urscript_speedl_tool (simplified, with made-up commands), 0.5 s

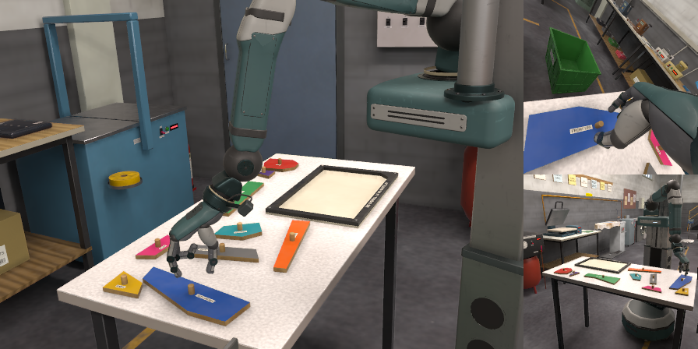R -161 501 919, 0 100 -2, -99 0 -15, 30, tips 15 16 124, 15 78 125, 6 43 74. Base. Camera 1369, -2 32 95, 100 5 0

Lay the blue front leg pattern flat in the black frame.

speedl(in_tool([-0.003, 0.010, 0.004, 0.00, 0.00, 0.01]), a=5)
rq_move(182)
set_thumb([0.000, 0.012, 0.000])
set_index([0.000, -0.012, 0.000])
set_middle([0.000, 0.000, 0.000])
set_base([0.000, 0.000, 0.000])
